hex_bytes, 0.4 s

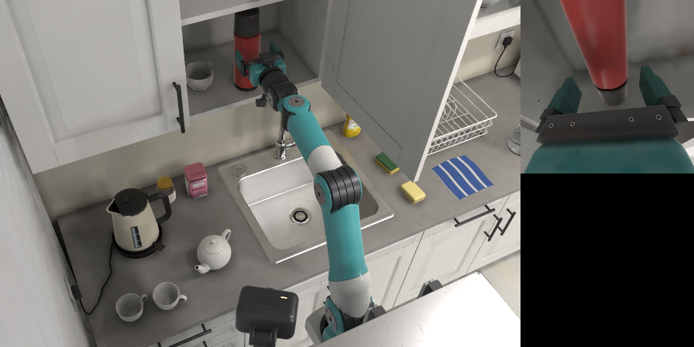R 14 1015 1316, -39 -1 92, -92 0 -39, 94. Camera 1784, 2 76 65, 100 -3 0

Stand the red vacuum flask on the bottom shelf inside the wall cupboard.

80380C467800800800000
